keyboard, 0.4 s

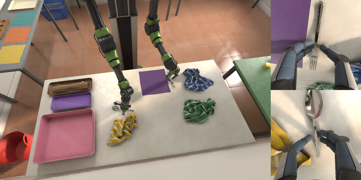R -109 1039 330, -13 99 6, 13 -4 99, 19, tips 0 -19 145, 12 17 146, -12 17 146. L 321 1039 631, -2 100 -6, 96 4 26, 18, tips 0 18 145, 12 -17 147, -12 -17 146. Base. Camera 1057, -1 90 44, 100 1 0

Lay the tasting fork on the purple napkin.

R> x16 thumb 0 6 -2 index 0 -5 -1 middle 0 -4 -1 L> f1 j1 x13 thumb 0 -4 -1 index 0 3 -1 middle 0 3 0
